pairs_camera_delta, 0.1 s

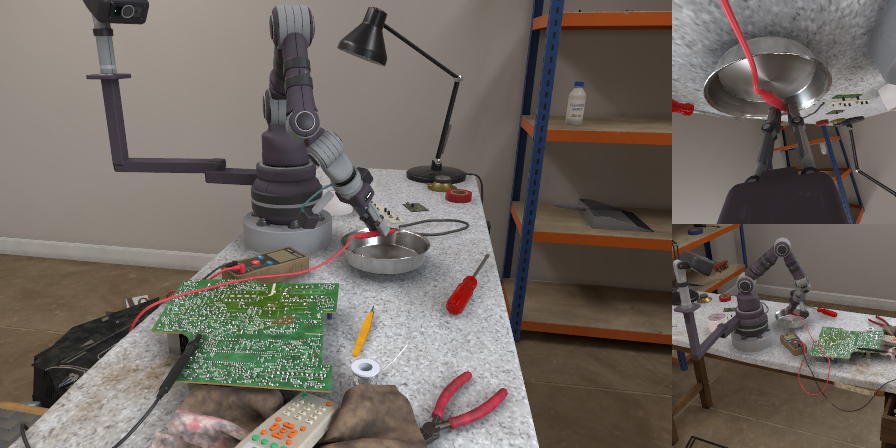R 69 3 860, 44 58 68, -71 -23 66, 10. Camera 1112, 0 -95 -32

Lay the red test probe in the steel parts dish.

position x=-1 y=+19 z=+6 rotation rx=+0.1 ry=+0.0 rz=+0.2 grip=-9
